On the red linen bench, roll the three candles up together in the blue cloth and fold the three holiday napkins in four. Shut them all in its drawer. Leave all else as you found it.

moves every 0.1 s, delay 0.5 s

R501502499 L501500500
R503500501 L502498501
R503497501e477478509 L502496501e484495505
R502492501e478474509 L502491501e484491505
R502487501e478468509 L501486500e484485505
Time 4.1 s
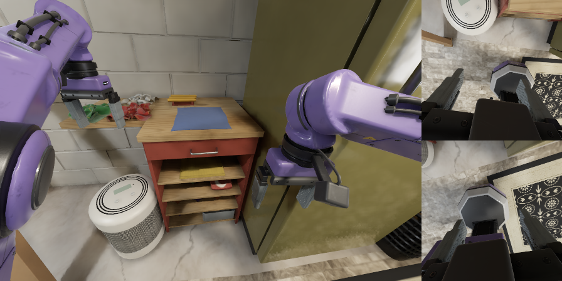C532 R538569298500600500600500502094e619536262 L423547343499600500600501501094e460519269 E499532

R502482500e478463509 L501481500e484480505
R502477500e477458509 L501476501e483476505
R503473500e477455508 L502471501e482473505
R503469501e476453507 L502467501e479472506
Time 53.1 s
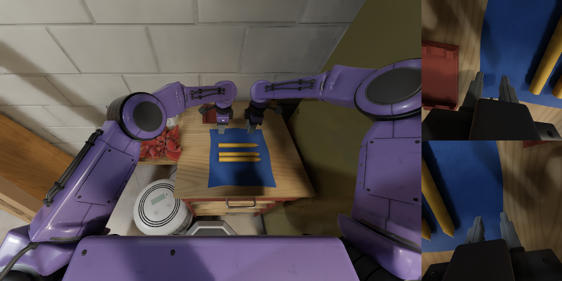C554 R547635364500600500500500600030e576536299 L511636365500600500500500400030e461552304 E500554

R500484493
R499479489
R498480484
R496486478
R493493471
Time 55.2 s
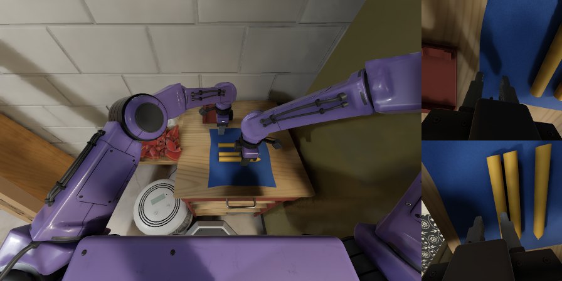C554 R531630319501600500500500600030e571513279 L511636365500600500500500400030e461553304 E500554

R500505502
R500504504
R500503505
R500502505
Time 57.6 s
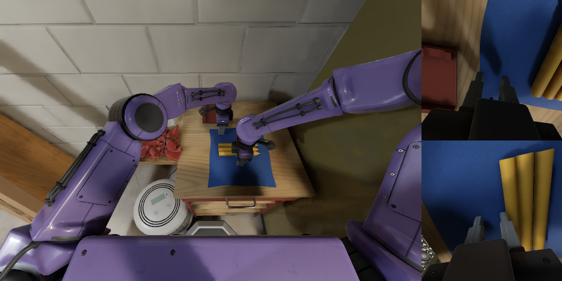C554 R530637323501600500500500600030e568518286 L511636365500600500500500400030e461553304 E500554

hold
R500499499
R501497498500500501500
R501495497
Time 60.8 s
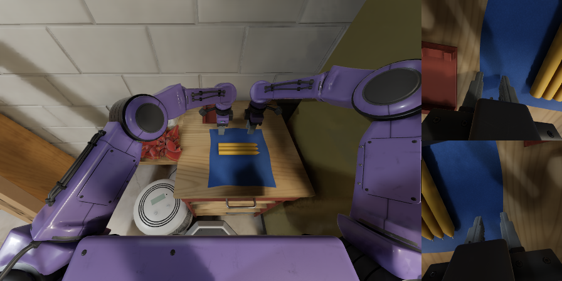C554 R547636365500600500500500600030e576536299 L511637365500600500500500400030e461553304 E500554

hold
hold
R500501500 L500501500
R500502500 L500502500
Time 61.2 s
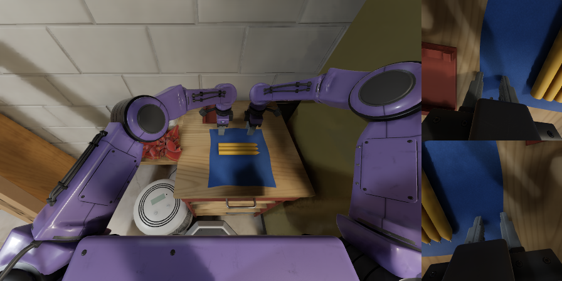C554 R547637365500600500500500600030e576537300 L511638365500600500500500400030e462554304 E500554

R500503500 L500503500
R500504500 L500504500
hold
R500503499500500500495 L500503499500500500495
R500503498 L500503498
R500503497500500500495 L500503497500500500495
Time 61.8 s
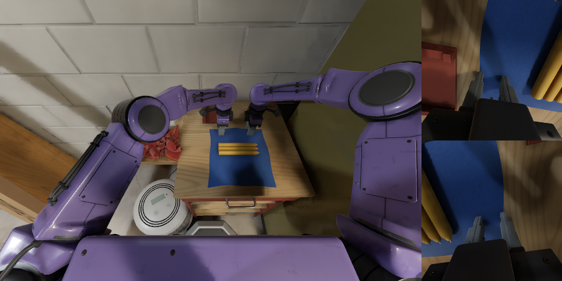C554 R547638365500600500500500600030e576537300 L511638365499600500500500400030e462554304 E500554

R500503496 L500503496
R500503496500500500494 L500503496500500500494
R500503496 L500503496
R500503496500500500495 L500503496500500500495
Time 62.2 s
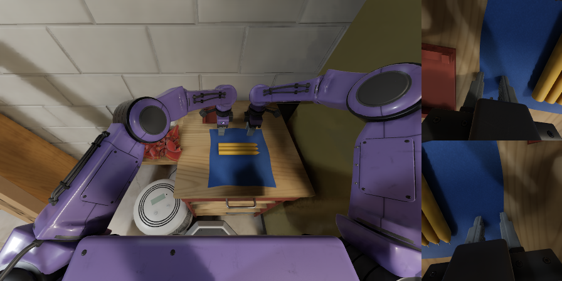C554 R547639365500600500500500600025e575538300 L511639365499600500500500400025e462555304 E500554

R500503496 L500503496
R500503496499500500497 L500503496499501500497
R500503496 L500503496
R500503496499500500495 L500503496499500500495
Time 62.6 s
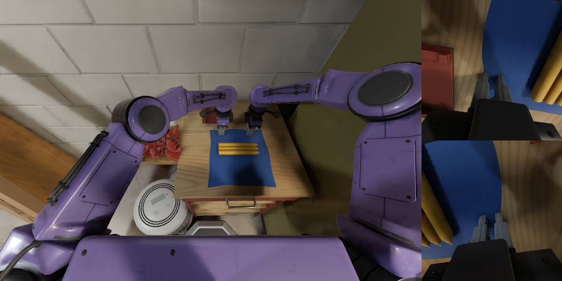C554 R547639364500600500500500600015e576537300 L511639364500600500500500400015e462554304 E500554

R500503496 L500503496
hold
R501502498 L500503498
hold
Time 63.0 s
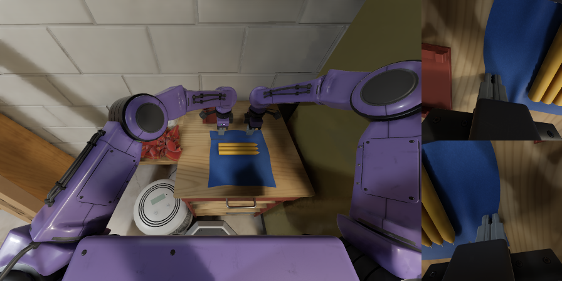C554 R547639363500600501500499600005e576536300 L511639363500600501500501400005e461552304 E500554

hold
hold
hold
hold
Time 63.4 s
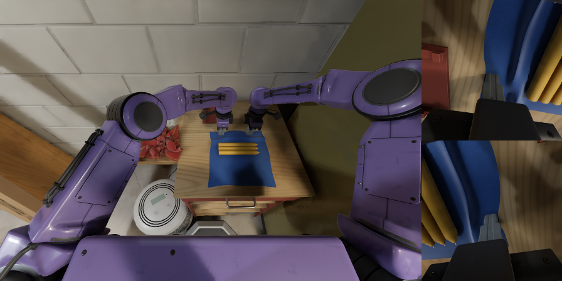C554 R547639362500600501500499600000e576536299 L511639362500600500500500400000e461551304 E500554

R500502503 L500502502
R500502505 L500502505
R500502507 L500502507
R500502509 L500503508
R500502509 L500502508
R500502509 L500502508
R500502508 L500502509
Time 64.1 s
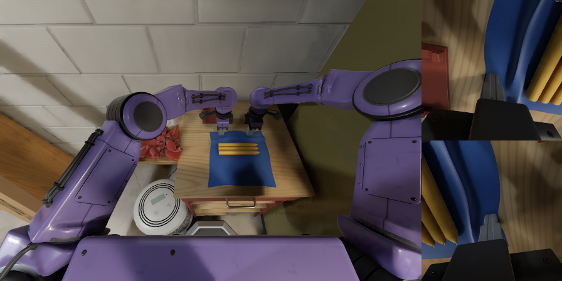C554 R547639362500600500500500600000e576536300 L511639362500600500500500400000e461551304 E500554

R500502508 L500502508
hold
hold
hold
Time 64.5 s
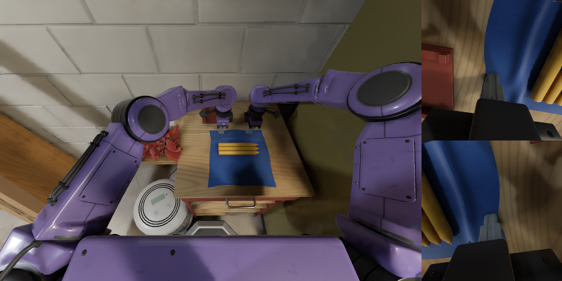C554 R547639365500600500500500600000e575538301 L512639365500600500500500400000e462555304 E500554

hold
hold
R500498501 L499498501
R500494501 L499494501
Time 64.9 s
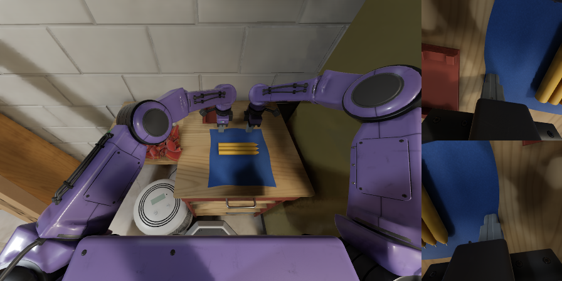C554 R547639367500600500500500600000e575539302 L512639367500600500500500400000e463557305 E500554

R500491501 L500491501
R500489499500500500517 L500489500500500500517
R500491497 L500492498
R500495496500500500535 L500495496500500500518
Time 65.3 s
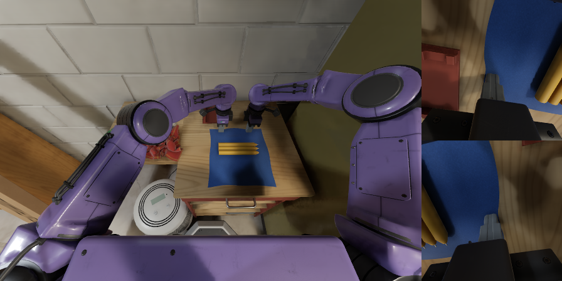C554 R547639367500600500500500600000e575539302 L512639367500600500500500400000e463557305 E500554

R500499494 L500498494
R500500493500500500517 L499500492500501500517
R500500492 L499500492
R500500492 L499500492
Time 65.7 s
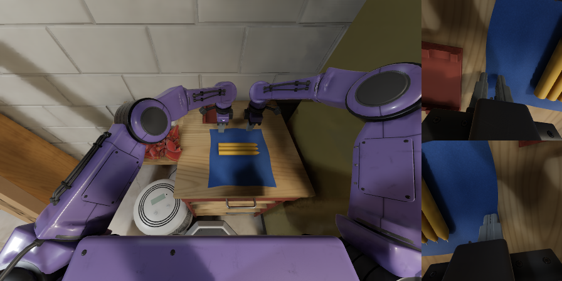C554 R547636366500600500500500600015e575538300 L511636367500600500500500400017e462555304 E500554

R500502493 L500501494
R500504495 L500503495
R500505497 L500505497
R500505498 L500506498
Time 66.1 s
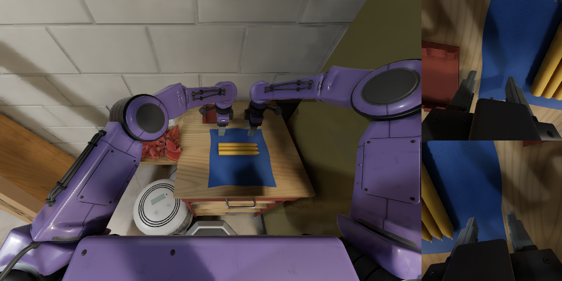C554 R547636364500600500500500600052e575536299 L511636365500600500500500400052e462553303 E500554

R500504499
R500502499 L500502499
hold
hold
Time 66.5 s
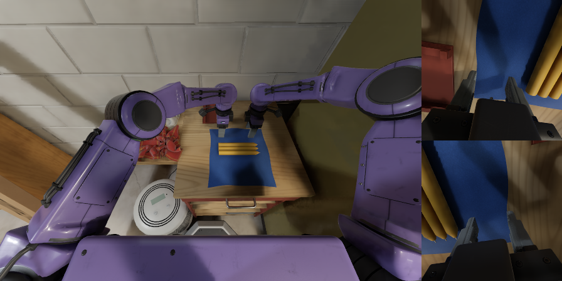C554 R547636363500600500500500600052e576535299 L511636363500600500499500400052e461550303 E500554

hold
R500500500
R500501499 L500501498
R500502497 L500503497
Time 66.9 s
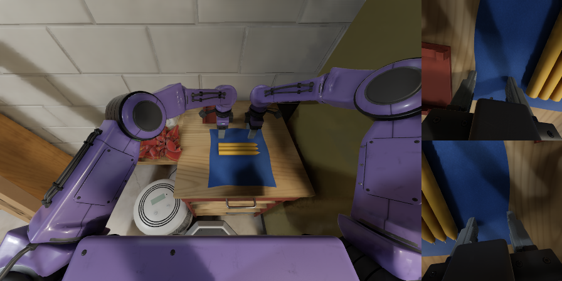C554 R547638362500600500500500600052e576535299 L511638362500600500499500400052e461551303 E500554

R500503497 L500504497
R500504498 L500504498
R500504500 L500504499
R500504500500500500493 L500504499500500500494
R500502499
R500502497500500500493 L500502498500500500490
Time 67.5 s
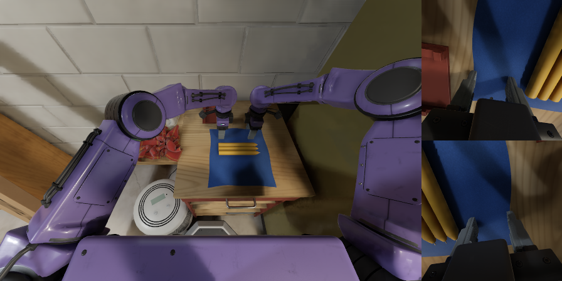C554 R547638361500600500500500600052e576535299 L511638362500600500499500400052e461550303 E500554

R500502497 L500503497
R500503497499500500494 L500503496500500500494
R500503496 L500503496
R500503496499500500493 L500503496500500500493
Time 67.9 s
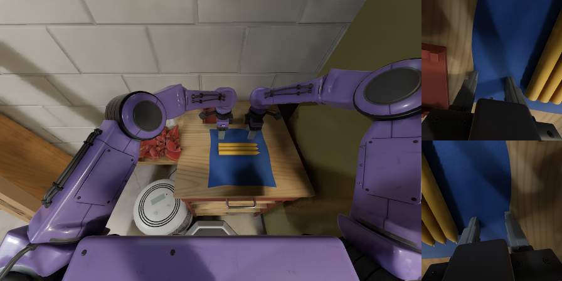C554 R547639361500600500500500600045e576536299 L511639362500600500499500400046e461551303 E500554

R500503496 L500503496
R501503496500500500493 L500503497499500500493
L500503497
R501503496499500500494 L500503497499500500494
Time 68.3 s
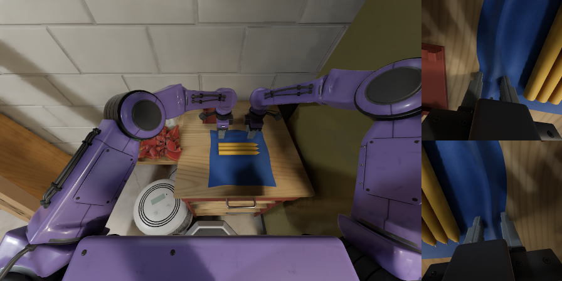C554 R547639361500600500500500600032e576535299 L511639361500600501499501400032e461550303 E500554

R501504496 L500503496
R500504496499500500495 L500503496500500501495
R500503496 L500504496
R500503496499500500495 L500504496499500500495
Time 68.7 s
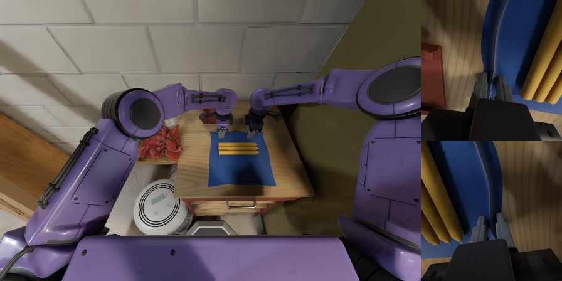C554 R547639360500600501500499600018e576534298 L511639360500600501499501400018e461549303 E500554

R501504496 L500503496499500500500
R501504497 L500504496
R501503497
hold
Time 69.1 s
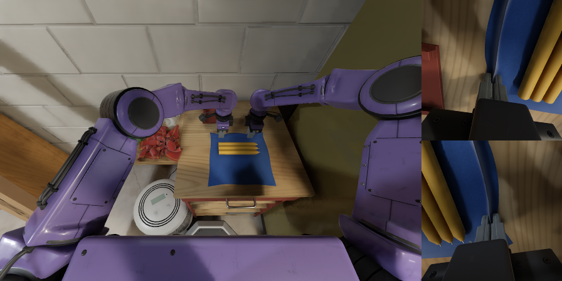C554 R547639359500600501500499600006e577534298 L511639359500600501499501400006e461548303 E500554

hold
hold
R500499499501500500500 L500499499500500500500
R500495499503500500500 L500494499502500500500e495493499
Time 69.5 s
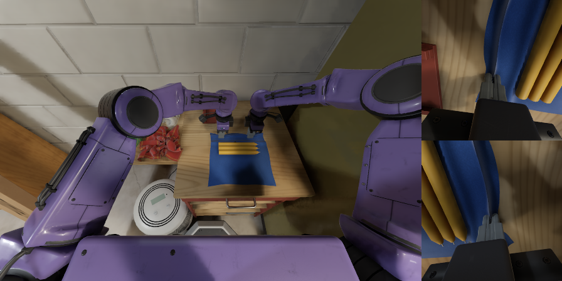C554 R548639358500600500500500600002e577533298 L511639358500600501499501400002e461547302 E500554

R500489499504500500500 L500489498504499500500e493488498
R500485499506500500500 L500485498506499500500e492484496
R499484498508500499500 L500484497507499500500
R500485496509500499500 L500485496509500500500
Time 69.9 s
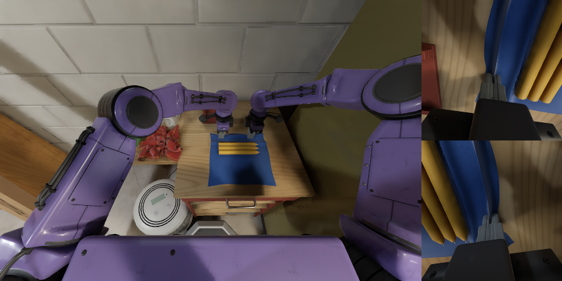C554 R548639357500600501500499600002e577533297 L511639358500600501499501400002e460547302 E500554

R500487495510500500500 L500486495510500500500
R500488494511500500500 L500488494511500500500
R500490493510500500500 L500490494510500500500
R500492494509500500500 L500492495509500500500e501483488
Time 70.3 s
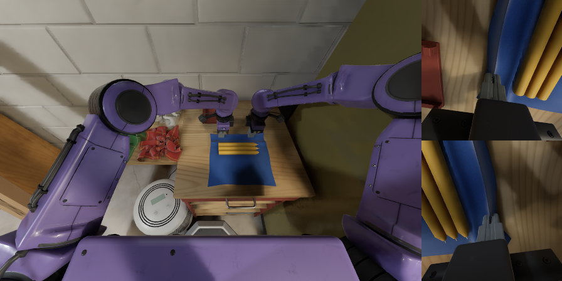C554 R547636357500600506500494600002e577530295 L511636357500600506500506400002e458544301 E500554

R500495496
hold
R500499500 L500500500
hold
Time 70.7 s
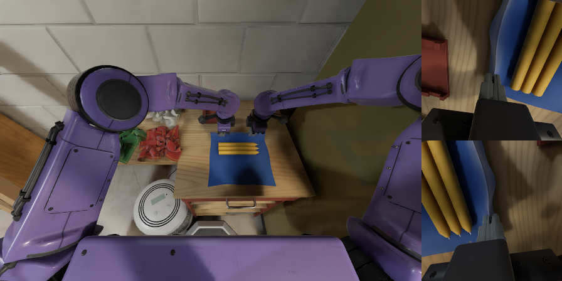C554 R547631355500598518500482598002e576523290 L511631355500599517500517401002e458536297 E500554

hold
hold
hold
hold
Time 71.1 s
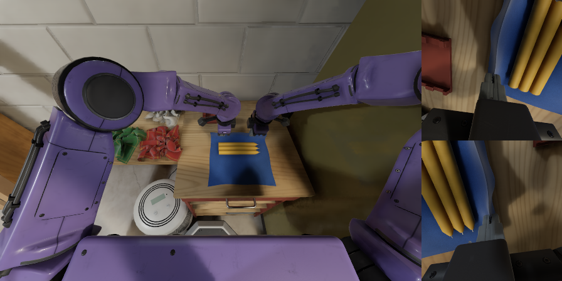C554 R547630354500597524500476597002e575519286 L511630354500597523500523403002e459531294 E500554

R500501501
Re498498503 Le501497500
R500501500e497495505 Le502495501
Re495492507 Le504493503
Re494490508 L500501499e505491504
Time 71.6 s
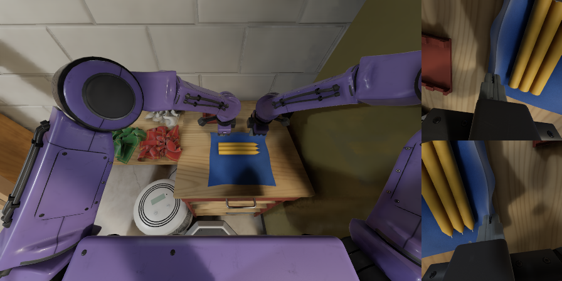C554 R547630354500597523500477597002e575519286 L511630354500597523500523403002e459531294 E500554

Re493489510 Le505490504
Re492487511 L500501500e506489505
Re491487512 Le507488505
Re491486513 Le507488505
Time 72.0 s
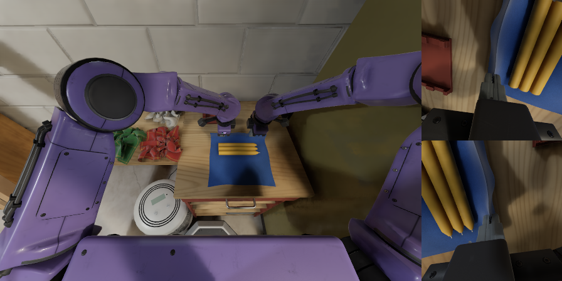C554 R547631354500597523500477597002e574520287 L511631354500597523500523403002e459532294 E500554

Re490487513 Le507488505
Re490487513 L500500500501500500500e507488505
R500500500501500500500e489487513 Le507488505
Re489488513 Le507489505
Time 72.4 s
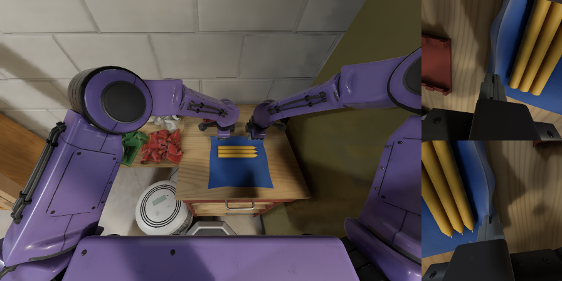C554 R547638354500597523500477597002e572523290 L511638354500597523500523403002e461536296 E500554

Re489489512 Le507490504
Re490490510 Le506491503
R500499499e491492508 L500499499e505492503
Re493493507 Le504494502
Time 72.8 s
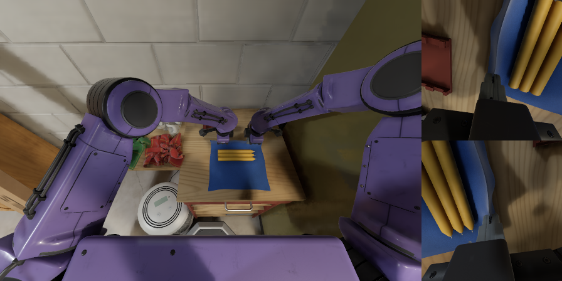C554 R547647354500597523500477597002e569528294 L511647355500597523500523403002e463541298 E500554

hold
Re496497504 L500499500e502497501
Le501498501
hold
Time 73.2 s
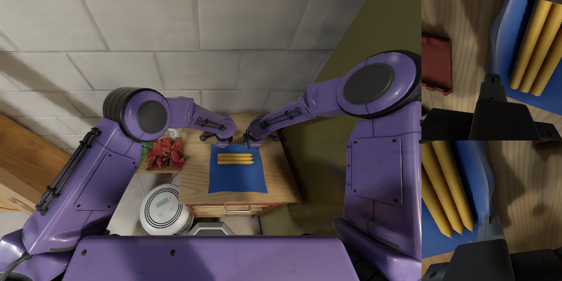C554 R547656354500597524500476597002e566532298 L511656354500597524500524403002e465546299 E500554

hold
hold
hold
Le491503505
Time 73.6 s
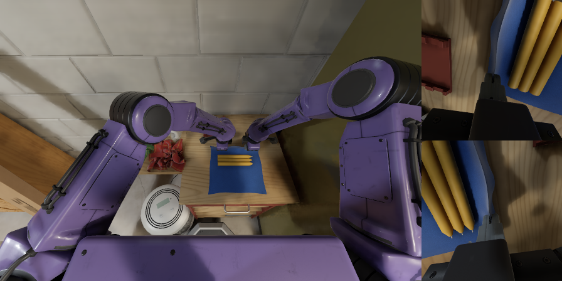C554 R547659354500597524500476597002e564535300 L511659354500597524500524403002e466548300 E500554

Le479509512
Le470516517
Le466521518
Le465525517
Le465529515
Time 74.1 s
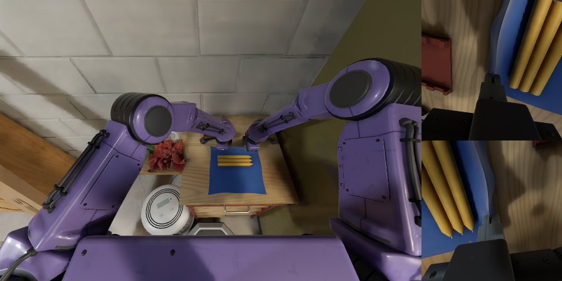C554 R547660354500597524500476597002e564535300 L511660354500597524500524403002e466549300 E500554

Le466534513
L501499501e467539510
L500499501e469542507
Re501501500 Le474542504
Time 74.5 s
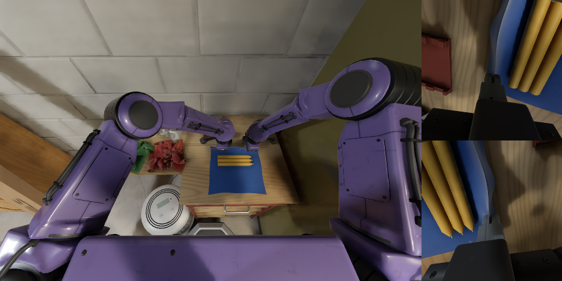C554 R547660354500597524500476597002e564535300 L511660354500597523500523403002e455555306 E500554

Re490499500 L499500501
Re481496499
Re476497499
Re477498498
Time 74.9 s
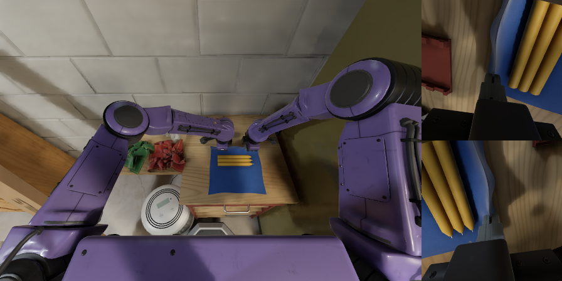C554 R547660354500597524500476597002e564535300 L512660354500597523500523403002e447564310 E500554

Re479498498
Re481499498
Re482500498
Re482500498
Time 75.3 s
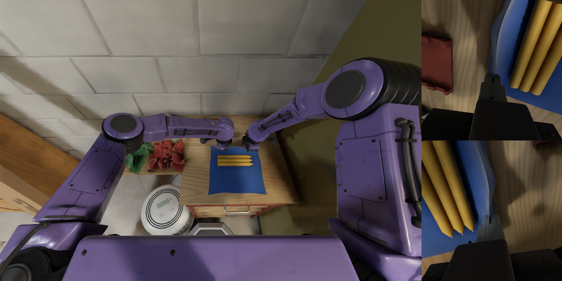C554 R547660354500597524500476597002e559534300 L511660354500597524500524403002e440574311 E500554

Re482501498
Re483501498
Re483502497
Re483502497
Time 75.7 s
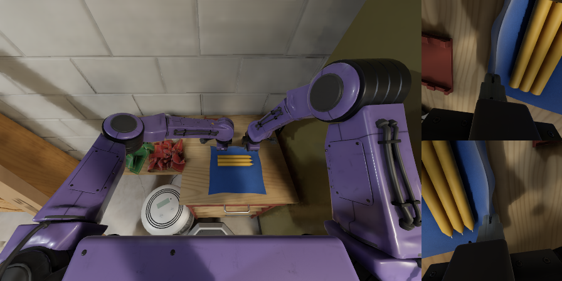C554 R547660354500597524500476597002e554534300 L511660354500597524500524403002e440574311 E500554

R500498498502500500500 L500498498502500500500
R500496496505500500500 L500496495505500500500
R500494492508500500500 L500494492508500500500
R500492490511500500500 L500492489511501500500
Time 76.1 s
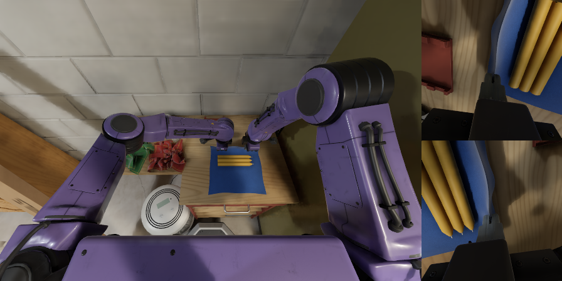C554 R547660354500597524500476597002e548534299 L511660354500597524500524403002e440574311 E500554

R500491488512500500500 L500491488513501500500
R500491487513501500500 L500491487514500499500
R500493487513501500500 L500493487514500500500
R499494487514500500500e525495499 L500495487513500500500
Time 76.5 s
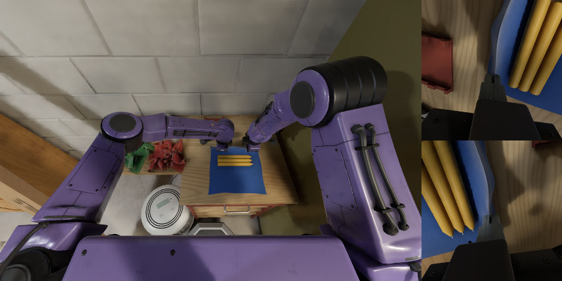C554 R548659353500596528500472596002e546532297 L511659353500596528500528404002e440572310 E500554

R500497488513500500500 L500497487512500500500
R500499489512500500500 L500499488512500500500
R500501489511500500500 L500501489511500500500
R499502489511500500500 L500502490511500500500
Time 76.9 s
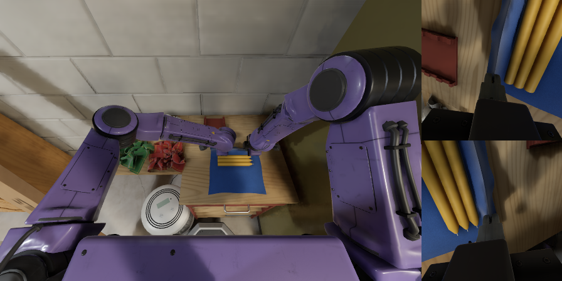C554 R547656349501591542500458591002e552528295 L511656349500591542500542409002e439567311 E500554

R499503490511500500500 L499504490511500500500
R499504490511500500500e504512509 L500504489511500500500
R500505490511500500500 L500504489510500500500
R500504490510500500500 L500504490510500500500
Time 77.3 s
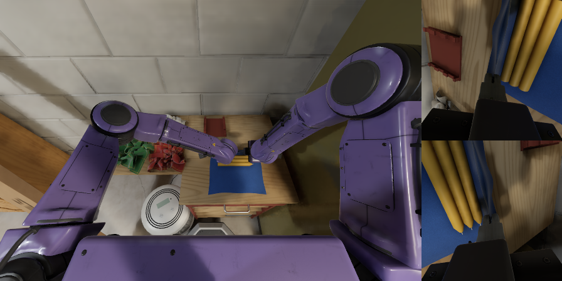C554 R547655346501585553500447585002e557528296 L511655345500585553500553415002e440564310 E500554

R500504490510500500500 L499505490510500500500
R500505489510500500500 L500505489510500500500
R500505489510500500500 L500505489510500500500e511512499
R500506489509500500500 L500505489509500500500e507516500
